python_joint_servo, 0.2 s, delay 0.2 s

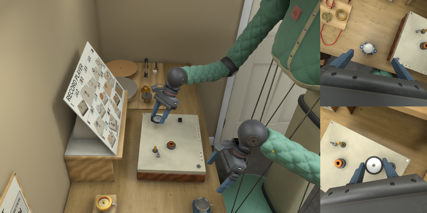R joints 12 20 -35 114 20 -83 10, 663 -43 952, 40 25 -88, 52 -85 0, 51. L joints -15 30 -1 135 22 -91 22, 515 342 1009, 42 0 -91, 0 -100 0, 110. Torso joints 943. Base. Camera 819 925 1790, -13 -77 -62, -99 14 4
right.servo_j([0.208, 0.341, -0.602, 1.982, 0.340, -1.442, 0.170])
right.gripper.move(0.051)
left.servo_j([-0.262, 0.520, -0.024, 2.355, 0.376, -1.582, 0.375])
left.gripper.move(0.110)
torso.move(0.943)
base.move(0.000, 0.000, 0.000)

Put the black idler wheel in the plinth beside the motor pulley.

right.servo_j([0.307, 0.243, -0.712, 1.887, 0.371, -1.439, 0.073])
right.gripper.move(0.041)
left.servo_j([-0.262, 0.520, -0.024, 2.357, 0.375, -1.582, 0.376])
